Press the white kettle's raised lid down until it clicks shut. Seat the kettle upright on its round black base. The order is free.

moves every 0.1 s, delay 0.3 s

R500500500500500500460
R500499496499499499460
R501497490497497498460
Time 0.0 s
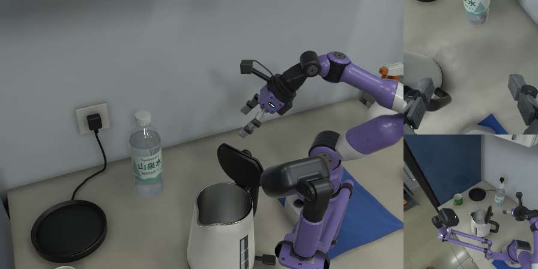C538 R523643448438578507514502599082

R501495487496496498500
R501495485496495497500
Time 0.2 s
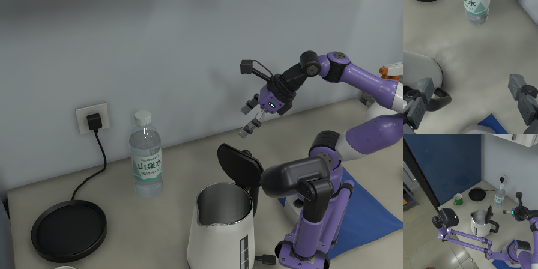C538 R523643448438578507514502599082

R502495484496495496460
R502495484496495497460
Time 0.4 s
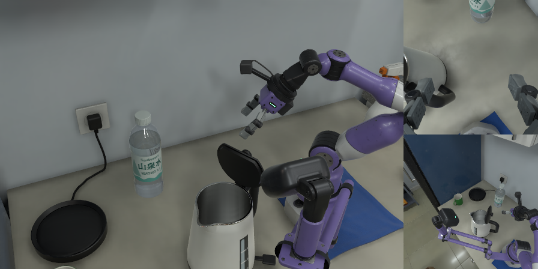C538 R524642445440580503511504599082

R502495484496495497460
R503495484496495496464
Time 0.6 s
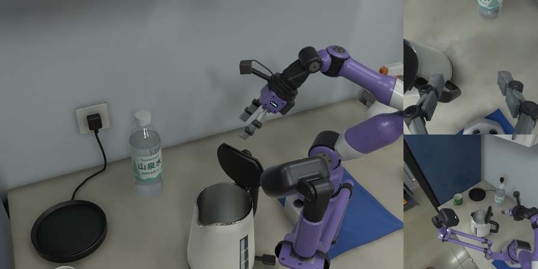C538 R524641442442581499508507599055

R503496484497495495500
R503496485498495496500
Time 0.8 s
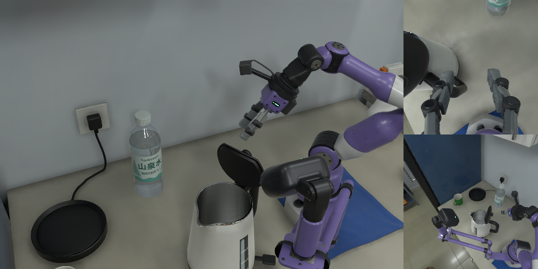C538 R525640439444582495505509599040

R504495485498495496500
R505495485498496495500
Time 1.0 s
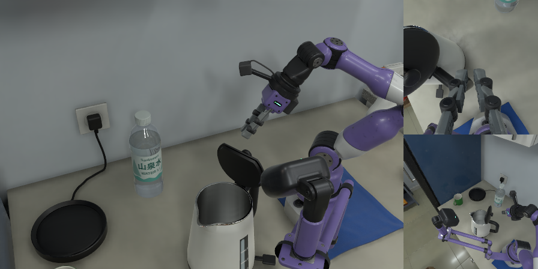C538 R525639436446584492502511599012

R504496487499496496500
R503497491499497497500
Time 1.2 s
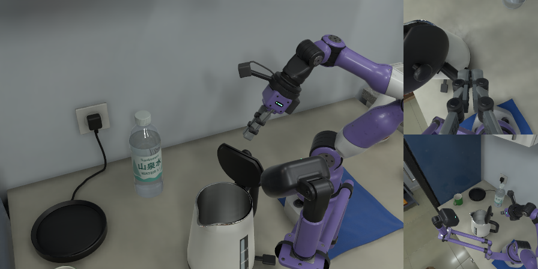C538 R526638433449585489499512599002

R502499495499498498500
R500500498500499499500
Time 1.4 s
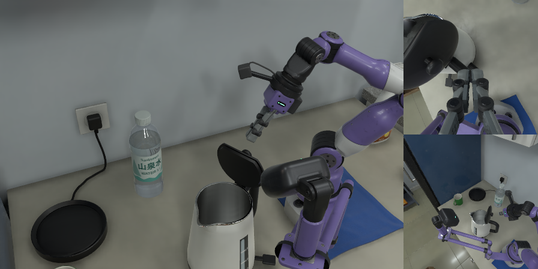C538 R528636429453587486496514599002

hold
R500500499
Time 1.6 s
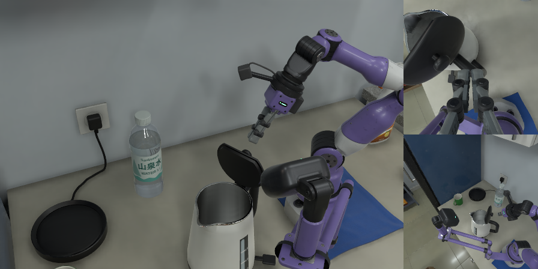C538 R528635428455588485494514599002

hold
hold
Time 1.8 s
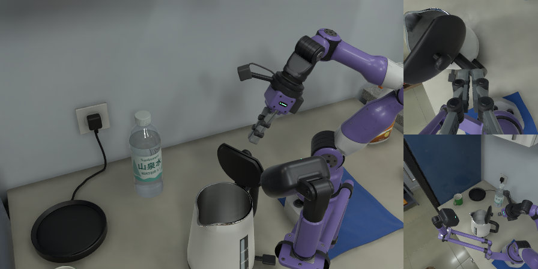C538 R528636427456588484494514599002

R498501494499499500500
R496502485497497500500
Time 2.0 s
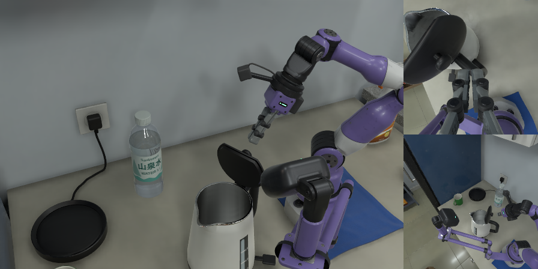C538 R528636427456588484494514599002

R494501478495497499500
R489500475492500499500
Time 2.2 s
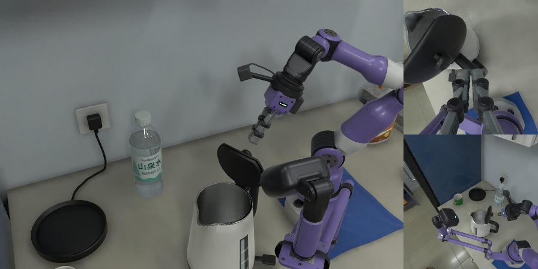C538 R528636427456588484494515599002

R485501475489502499500
R482503476486503498500
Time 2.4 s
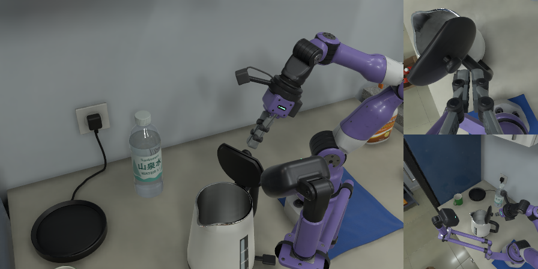C538 R527636423457588480491517598002

R480506476485504497500
R480511477484505495500
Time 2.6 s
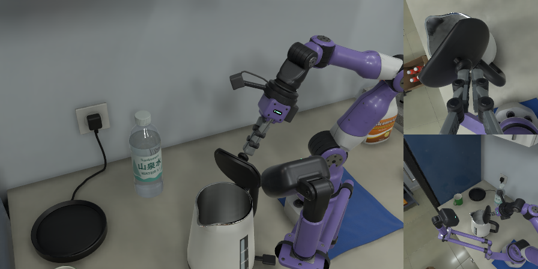C538 R524636417458587475492524597002

R483515480485504494500
R486517484488503495500
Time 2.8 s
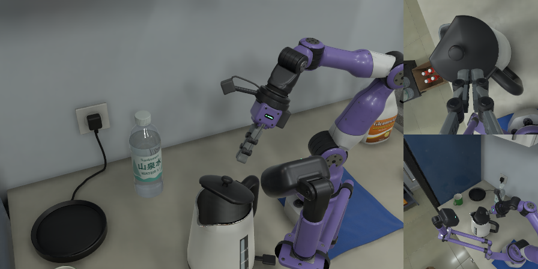C538 R520637412459585467495534594002

R490517488491502496500
R494515492494501498500
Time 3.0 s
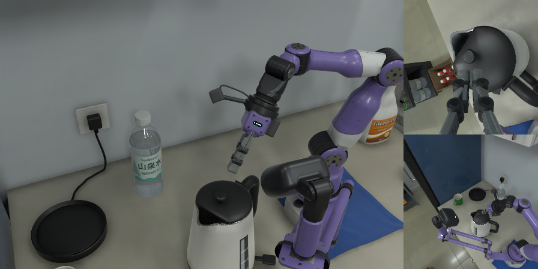C538 R515640407461582459500545589002

R496512496497501499500
R498509499
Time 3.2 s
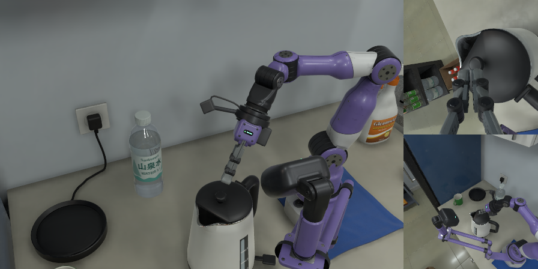C538 R512644404463580453504552585002

R500505500
hold
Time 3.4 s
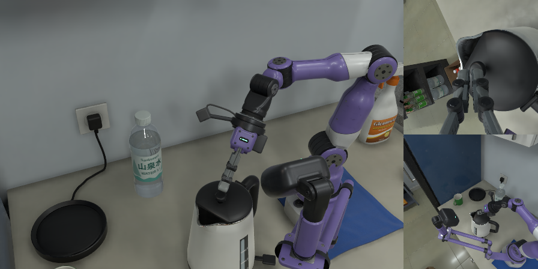C538 R512646402464579451505554584002

hold
R504495505500500498500
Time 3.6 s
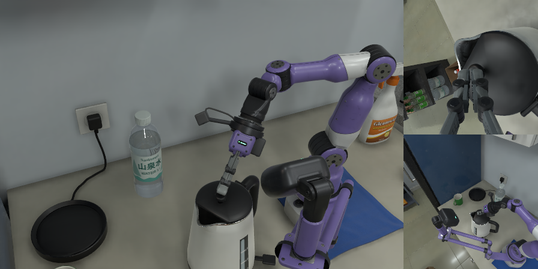C538 R511648402464579450505555583002

R506490510501501495500
R506496515503502491500
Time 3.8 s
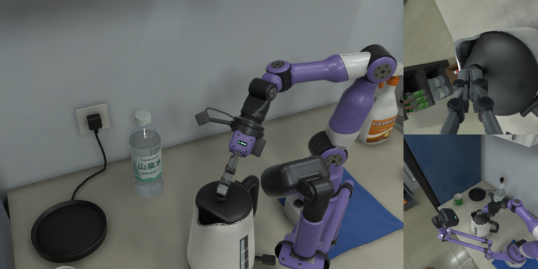C538 R511649402464579450505555583002

R507505520505503487500
R508509522505503485500
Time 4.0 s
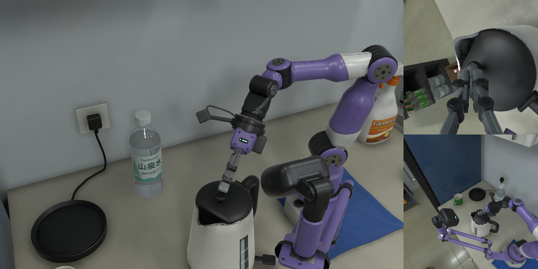C538 R512647404465580450507555583002

R508510522505503484500
R507510522506504484500
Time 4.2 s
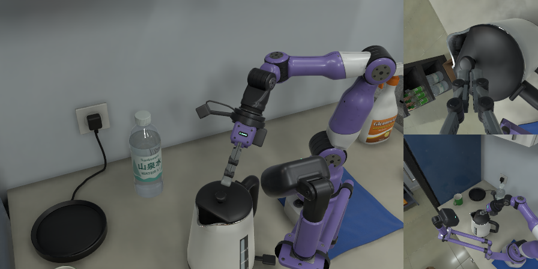C538 R514647407471584453513552585002

R507510522506504484500
R508510522506504484500
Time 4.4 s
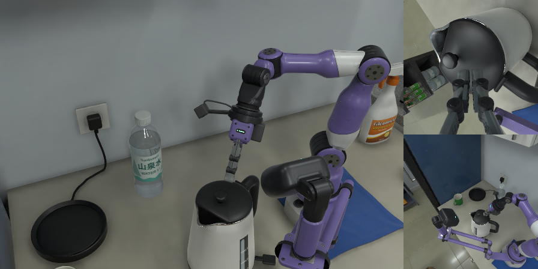C538 R515649412480588457520547586002

R507510522506504484540
R507511521507504484540
